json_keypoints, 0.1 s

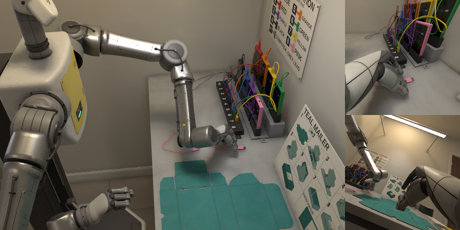R 275 -238 99, 84 31 -44, 47 -2 88, 9, tips 17 33 122, 18 68 124, 7 47 81, -11 44 71. L 698 33 30, 61 -6 -79, -10 -99 0, 9, tips 17 -33 122, 18 -69 124, 6 -47 80, -11 -44 71. Base. Camera 398 -912 1025, 3 76 -65, 100 -8 -4
{"right": {"points": [174.1, -275.5, 151.8, 268.6, -237.8, 86.4, 282.1, -238.4, 112.0], "thumb": [16.7, 32.6, 122.0], "index": [18.0, 68.4, 123.8], "middle": [7.2, 47.0, 80.6], "ring": [-10.7, 43.8, 71.5]}, "left": {"points": [624.8, 41.1, 124.7, 696.9, 19.1, 30.3, 699.8, 47.8, 30.3], "thumb": [16.8, -33.0, 122.0], "index": [18.1, -69.2, 124.0], "middle": [6.4, -46.9, 80.0], "ring": [-10.6, -43.5, 71.3]}, "base": [0.0, 0.0, 0.000]}

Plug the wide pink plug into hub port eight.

{"right": {"points": [174.2, -275.5, 151.9, 268.6, -237.9, 86.4, 282.1, -238.5, 112.0], "thumb": [16.9, 32.7, 122.0], "index": [17.9, 68.3, 123.8], "middle": [7.1, 47.1, 80.7], "ring": [-10.8, 44.0, 71.2]}, "left": {"points": [629.0, 40.4, 121.2, 701.1, 18.5, 26.7, 704.1, 47.0, 26.7], "thumb": [16.7, -33.1, 122.0], "index": [17.8, -68.9, 123.8], "middle": [6.3, -47.3, 80.3], "ring": [-10.6, -43.1, 71.5]}, "base": [0.1, 0.0, 0.000]}
